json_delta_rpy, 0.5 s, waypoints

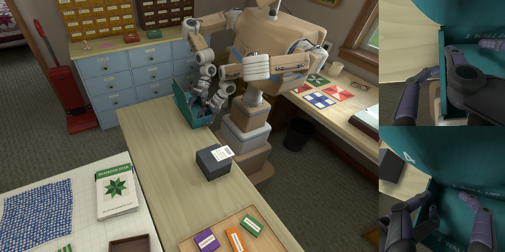R 445 59 63, 52 41 -75, 24 -91 -33, 56, tips 0 -30 144, 0 43 147. L 414 99 25, 47 -6 -88, -2 -100 6, 3, tips 0 10 143, 0 -10 144. Base. Camera 823 787 781, -31 -64 -70, -90 43 0

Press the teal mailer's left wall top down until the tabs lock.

{"right": {"position": {"x": 0.5, "y": -10.5, "z": -22.7}, "rotation": {"roll": -0.2, "pitch": -0.1, "yaw": 0.0}, "grip": 0.59, "thumb": {"thumb_x": 0.0, "thumb_y": -18.0, "thumb_z": 1.3}, "index": {"index_x": 0.0, "index_y": 0.1, "index_z": -0.1}}, "left": {"position": {"x": -0.8, "y": 0.1, "z": -4.7}, "rotation": {"roll": -0.1, "pitch": 0.3, "yaw": 0.0}, "grip": 0.00, "thumb": {"thumb_x": 0.0, "thumb_y": -19.4, "thumb_z": -10.0}, "index": {"index_x": 0.0, "index_y": 30.8, "index_z": -18.0}}, "base": {"forward": -0.1, "left": 0.1, "turn_left": 0.0}}
